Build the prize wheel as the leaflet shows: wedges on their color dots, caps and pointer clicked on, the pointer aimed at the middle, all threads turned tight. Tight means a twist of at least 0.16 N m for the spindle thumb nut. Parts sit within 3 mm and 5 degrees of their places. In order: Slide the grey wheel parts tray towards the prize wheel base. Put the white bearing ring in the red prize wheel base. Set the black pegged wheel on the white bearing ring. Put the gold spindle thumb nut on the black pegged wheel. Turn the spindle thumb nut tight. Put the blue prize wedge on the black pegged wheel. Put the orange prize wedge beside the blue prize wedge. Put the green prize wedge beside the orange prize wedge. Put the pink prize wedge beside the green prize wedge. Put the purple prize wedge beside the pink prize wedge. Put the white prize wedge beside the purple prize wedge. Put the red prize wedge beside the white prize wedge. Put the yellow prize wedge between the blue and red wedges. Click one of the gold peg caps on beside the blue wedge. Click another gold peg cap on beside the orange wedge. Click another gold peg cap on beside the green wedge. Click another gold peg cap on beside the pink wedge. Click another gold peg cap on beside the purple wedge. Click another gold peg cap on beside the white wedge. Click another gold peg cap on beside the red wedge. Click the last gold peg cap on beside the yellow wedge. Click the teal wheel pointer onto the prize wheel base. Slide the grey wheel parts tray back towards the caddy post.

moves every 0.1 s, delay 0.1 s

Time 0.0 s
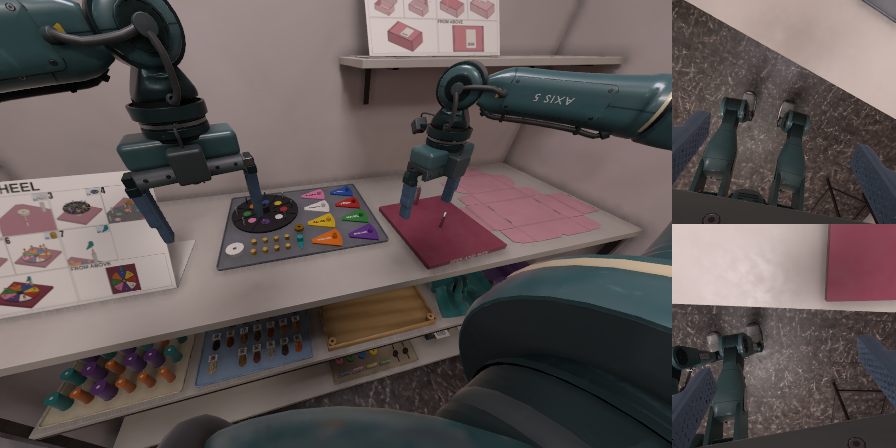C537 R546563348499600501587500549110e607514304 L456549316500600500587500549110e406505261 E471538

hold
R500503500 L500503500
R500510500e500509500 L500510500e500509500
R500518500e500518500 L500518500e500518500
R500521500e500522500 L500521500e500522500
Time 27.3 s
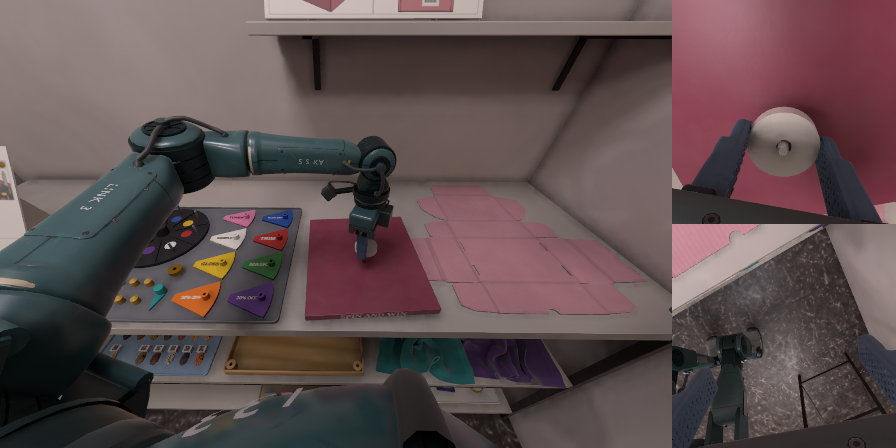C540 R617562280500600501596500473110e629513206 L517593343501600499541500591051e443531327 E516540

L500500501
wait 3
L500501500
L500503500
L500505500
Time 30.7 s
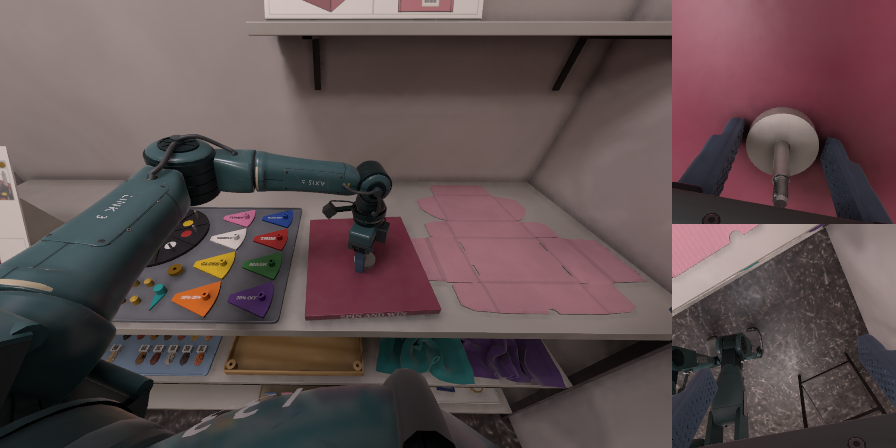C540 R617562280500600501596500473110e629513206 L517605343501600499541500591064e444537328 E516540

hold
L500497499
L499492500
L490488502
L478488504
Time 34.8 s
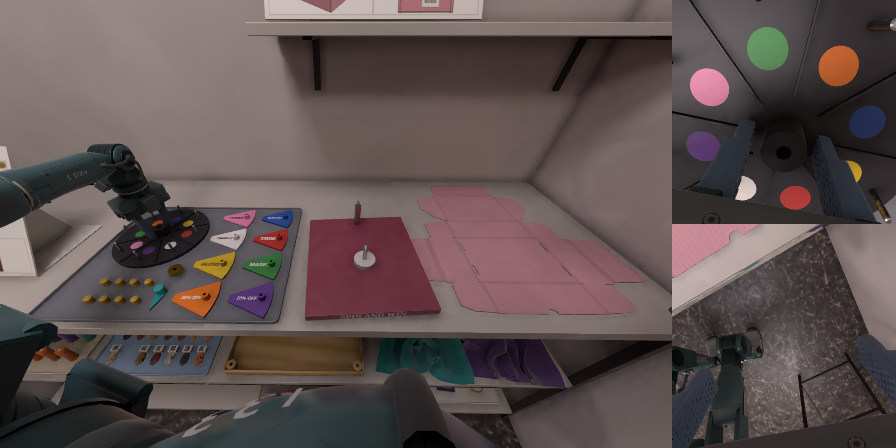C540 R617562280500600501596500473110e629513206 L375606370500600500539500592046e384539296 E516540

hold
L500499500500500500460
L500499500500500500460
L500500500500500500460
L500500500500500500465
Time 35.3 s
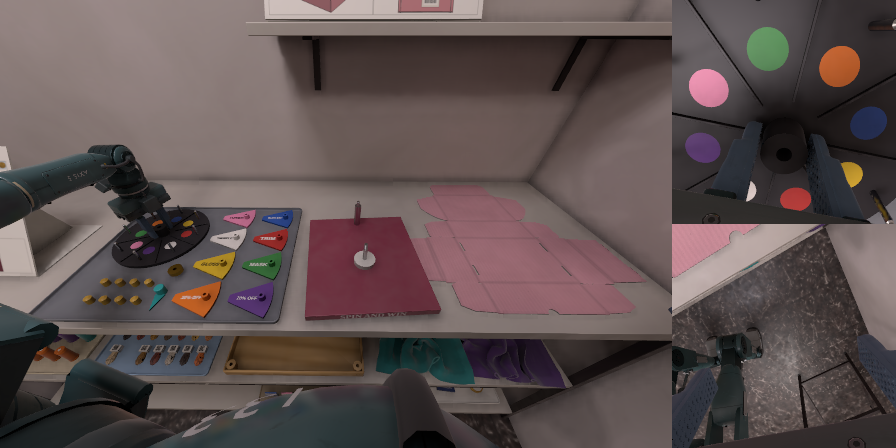C540 R617562280500600501596500473110e629513206 L375606370500600500539500592031e384539296 E516540

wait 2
L500499500
L500494500
L501486500
L504476499
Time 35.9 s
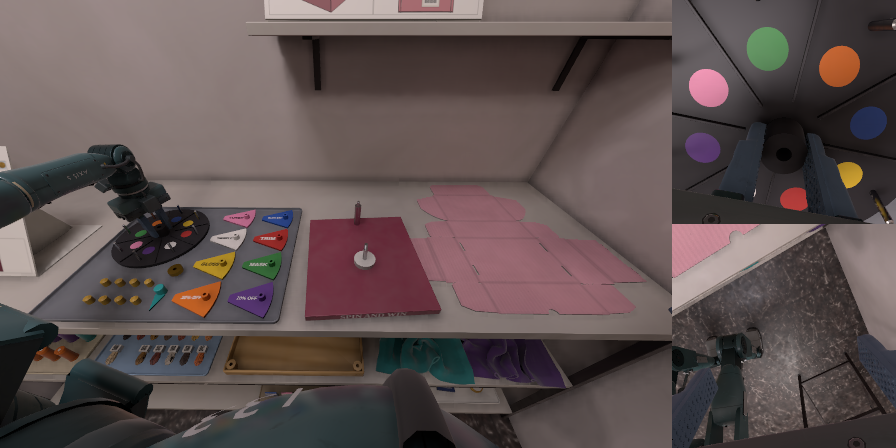C540 R617562280500600501596500473110e629513206 L375605370500600500539500592029e384539296 E516540

L511468498
L524467496e496489493
L538470493e495491492
L547476490e496493493
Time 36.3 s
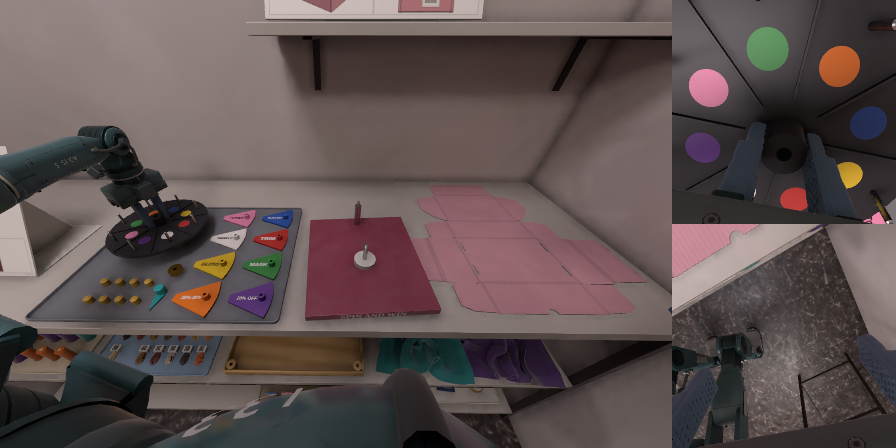C540 R617562280500600501596500473110e629513206 L380594369500600500539500592029e383536294 E516540

L551480489500499500500
L553482490
L554484490
L555487489499500499500
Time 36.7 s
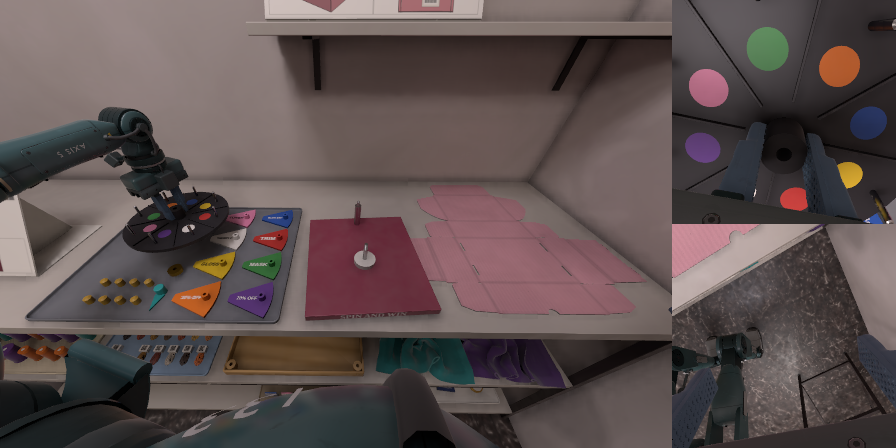C540 R617562280500600501596500473110e629513206 L400586365499600501538500592029e381534292 E516540

L555488489
L554490489499499500500
L555490490500499500500e514492517
L555492489e515491517
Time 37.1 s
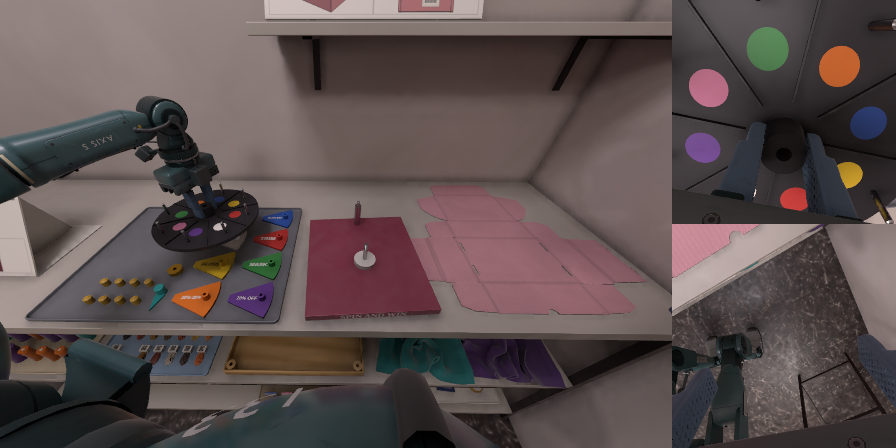C540 R617562280500600501596500473110e629513206 L423581361500600500537500593029e385532297 E516540

L554491489e517491518
L554492489500499499500e520492520
L554493490e523492521
L555494489e528492523
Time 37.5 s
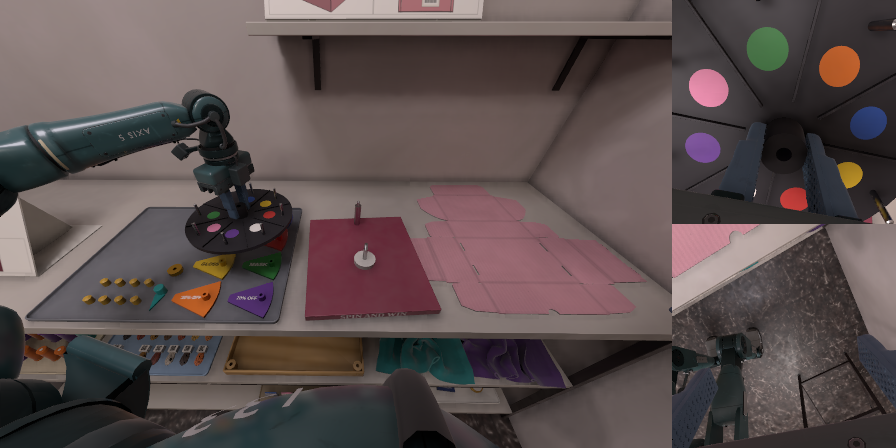C540 R617562280500600501596500473110e629513206 L446578356500600500536500593029e392529305 E516540

L555494489e531491523
L555494489500499500500
L554495489
L554496489
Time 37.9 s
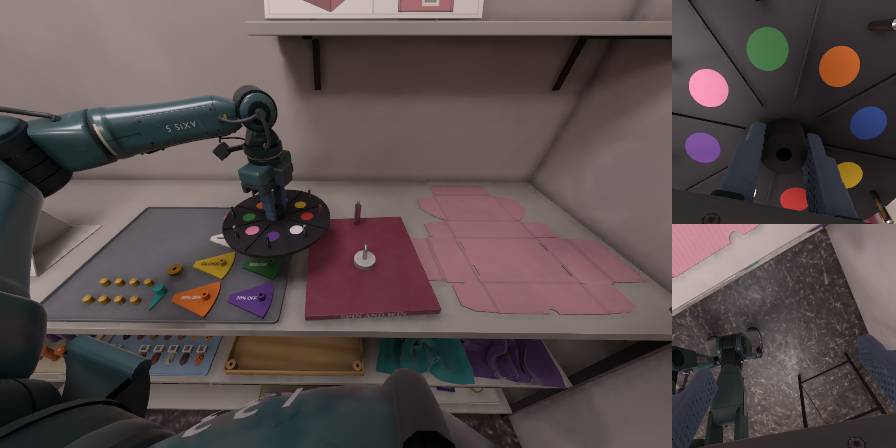C540 R617562280500600501596500473110e629513206 L469576352500600500535500594029e405525314 E516540

L555496490500500499500
L555497489
L554500489e544493513
L552504490500499500500
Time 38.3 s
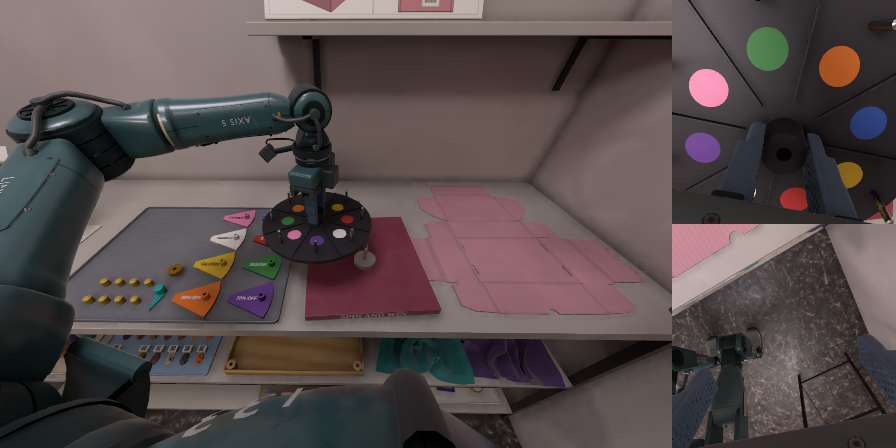C540 R617562280500600501596500473110e629513206 L492575347500600500535500594029e422523322 E516540

L548508491
L540513492
L529515494
L517514497
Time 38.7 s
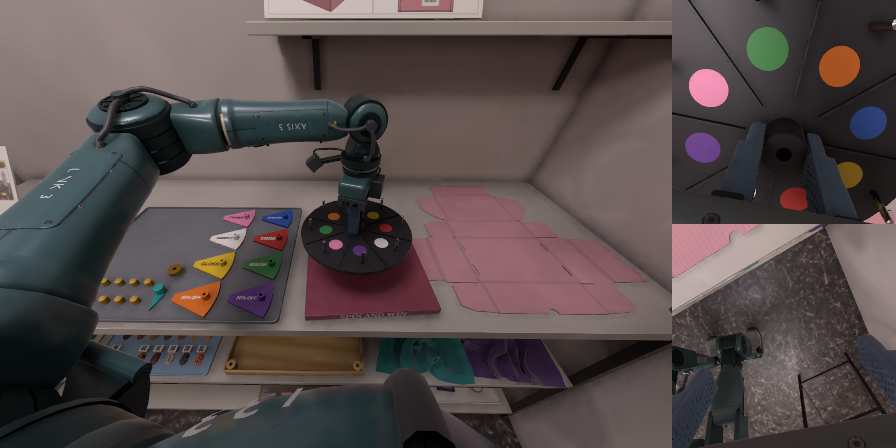C540 R617562280500600501596500473110e629513206 L512578343500600500534500594029e439523326 E516540

L508511498
L502506499
hold
hold
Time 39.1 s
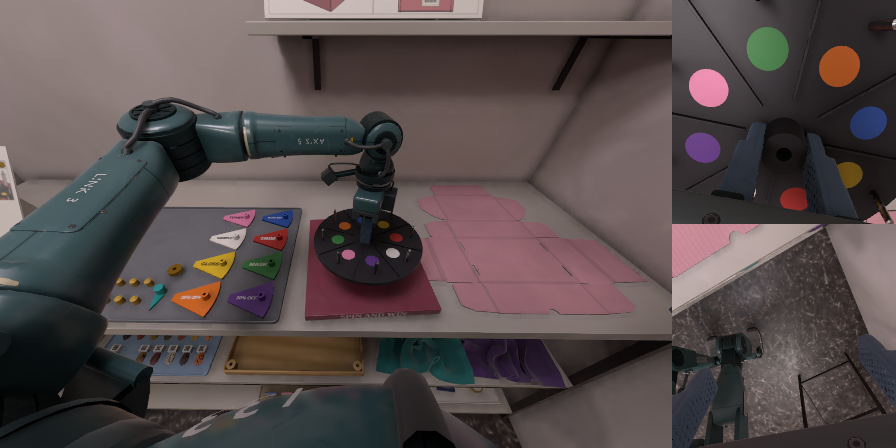C540 R617562280500600501596500473110e629513206 L517584342500600500534500594029e444526326 E516540

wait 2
L500499500
L500501500500499499500
L500503500
L499504500500500500500
L499504500
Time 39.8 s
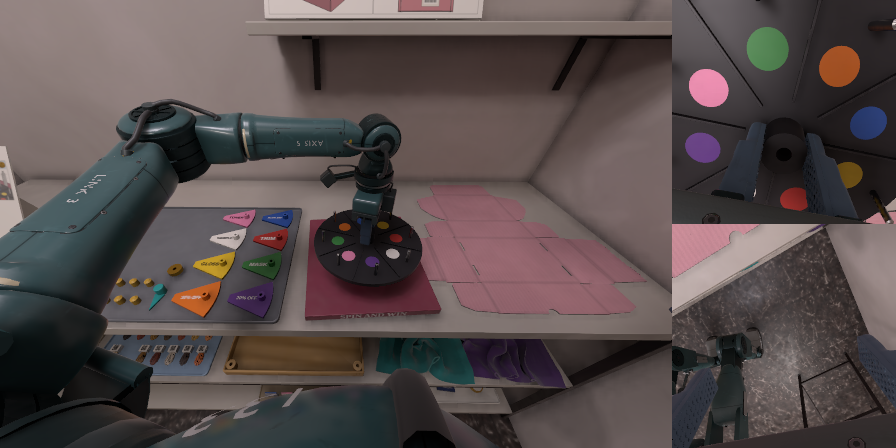C540 R617562280500600501596500473110e629513206 L517585343501600500533500594029e443526327 E516540

L500505500
L500505500
L500505499
L500504499
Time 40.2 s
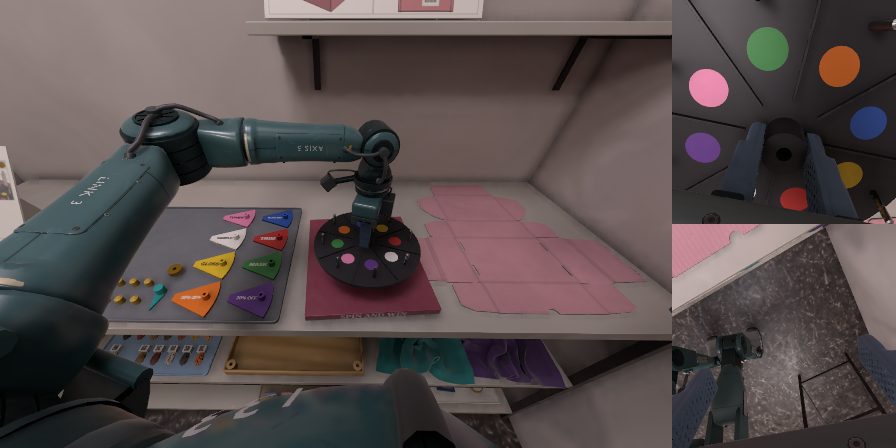C540 R617562280500600501596500473110e629513206 L517587343501600500533500594029e443527327 E516540

L500504500
L500504500
L500505500
L500505500
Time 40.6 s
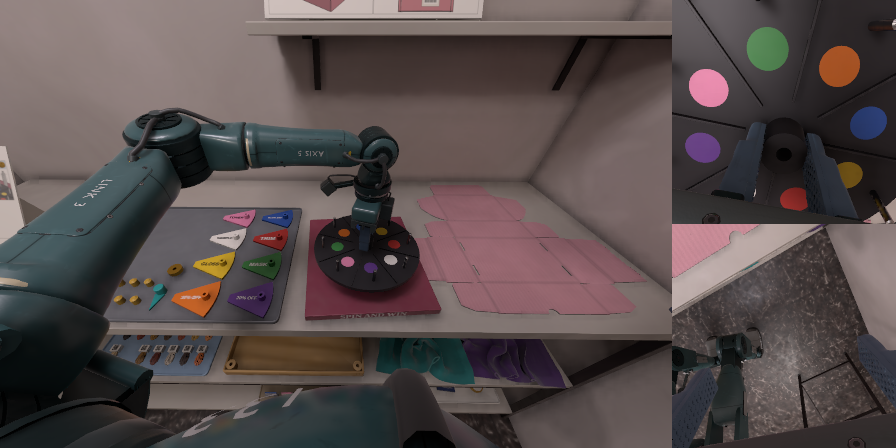C540 R617562280500600501596500473110e629513206 L517590343501600500533500594029e443529327 E516540

L500505500
L500504500
L500504500
L500504500
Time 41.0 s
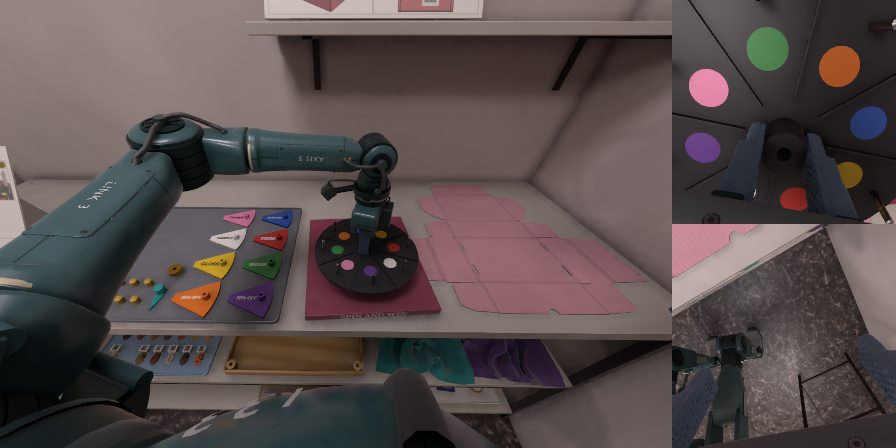C540 R617562280500600501596500473110e629513206 L517592342501600500533500594029e444530327 E516540

L500505500
L500505500
L500505500
L500504500
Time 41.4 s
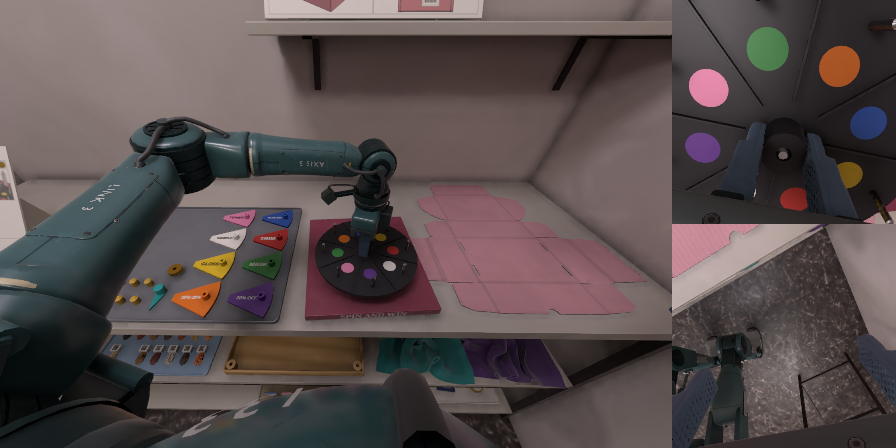C540 R617562280500600501596500473110e629513206 L517595342501600500533500594029e444531327 E516540

L500504500
L500505500
L500505500
L500504500
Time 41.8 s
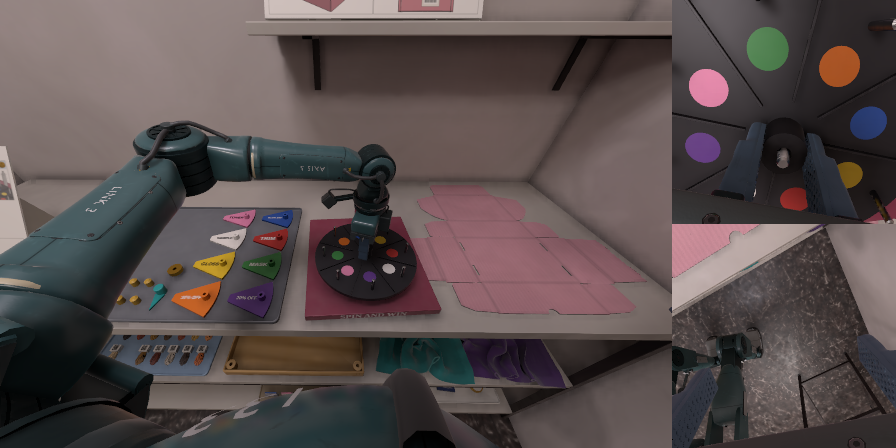C540 R617562280500600501596500473110e629513206 L517597342501600500533500594029e444532327 E516540

L500503500
hold
hold
L500499500500500500500
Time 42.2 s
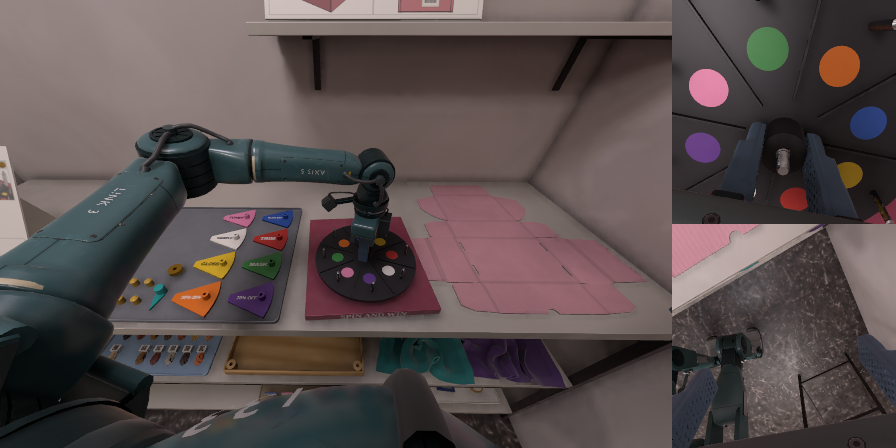C540 R617562280500600501596500473110e629513206 L517598343501600500533500594029e444533328 E516540

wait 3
L500499500500500500517
L500500500
hold
hold
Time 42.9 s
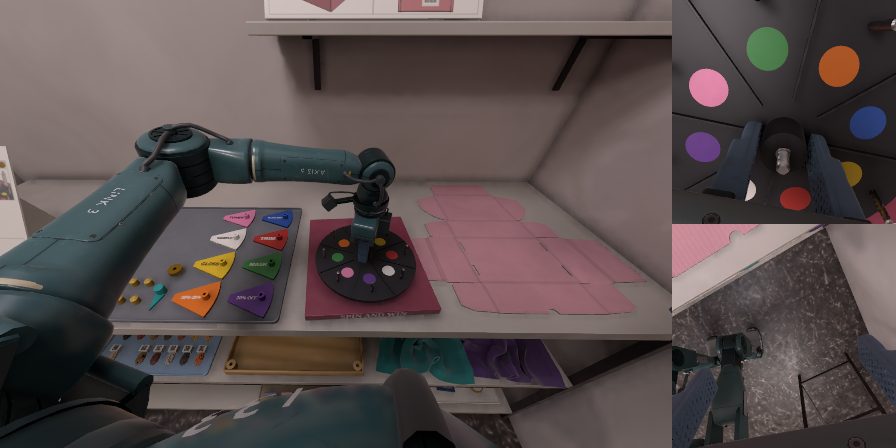C540 R617562280500600501596500473110e629513206 L517598343501600500533500594041e444533327 E516540

hold
L500497500
L500492500
L496485500500499500500
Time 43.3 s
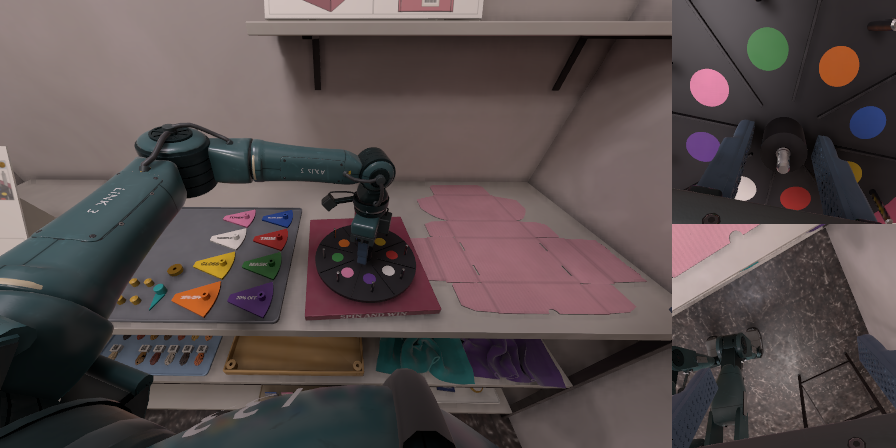C540 R617562280500600501596500473110e629513206 L517598343500600500533500594046e444533327 E516540

L489480499500498500500
L475481498500496500500
L460487498500493500500
L448493498499491500500
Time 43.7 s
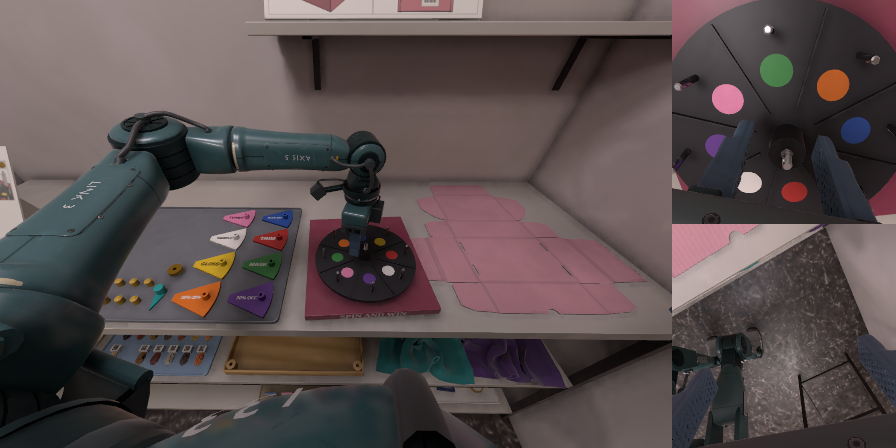C540 R617562280500600501596500473110e629513206 L510590342501600501529499596046e438529327 E516540

L441497498499489500500
L438500497500489500500
L436501496500489501500
L436502496499489501500e448501471
